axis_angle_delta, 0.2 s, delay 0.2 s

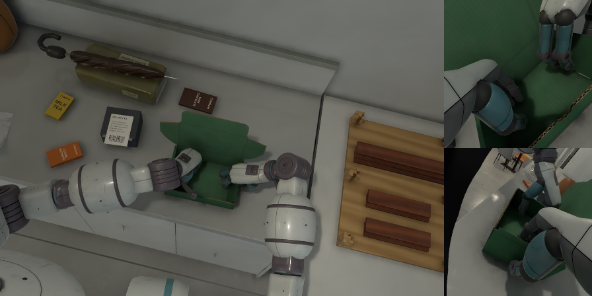R 515 -364 34, 2 13 -99, 16 98 13, 25, tips 22 39 152, 30 84 154, 6 85 154. L 544 -202 29, -1 0 -100, -92 39 1, 28, tips 21 -34 153, 30 -83 155, 6 -83 155. Base. Camera 31 -229 1342, 43 -5 -90, 7 -99 9

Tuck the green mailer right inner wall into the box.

right position: 0.0 -0.1 -0.5; rotation: -0.99 0.10 0.00 7.6; gripper: 0.8; thumb: 0.1 0.9 -0.2; index: 0.0 -0.8 -0.1; middle: 0.0 -0.4 0.0
left position: -2.8 -1.4 7.2; rotation: -0.36 -0.93 0.08 8.9; gripper: 6.8; thumb: 0.0 2.1 0.0; index: 0.0 -2.0 0.0; middle: 0.0 -2.0 0.0
base: 0.0 0.0 0.0
